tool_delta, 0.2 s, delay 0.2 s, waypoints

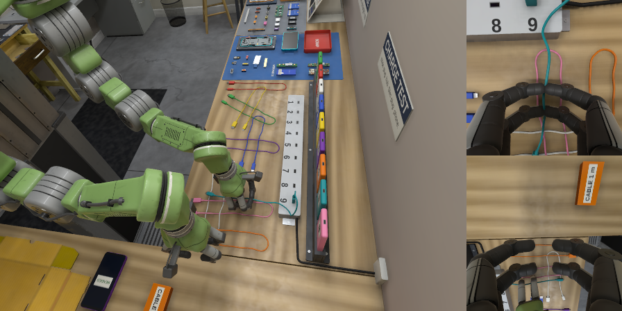R -162 600 206, 0 100 0, -98 0 18, 21, tips 18 -19 129, 18 18 128, -18 19 128, -18 -19 128. L -59 722 390, 25 97 -6, -23 0 -97, 0, tips 18 7 131, 18 -6 131, -18 -6 131, -18 6 131. Base. Camera 756, -11 78 61, 99 14 0

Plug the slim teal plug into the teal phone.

R500501499500500499507t500497502i500504503m500503503r500497503 L481494421500499500500t500492496i500511493m500511493r500489493 B501500500
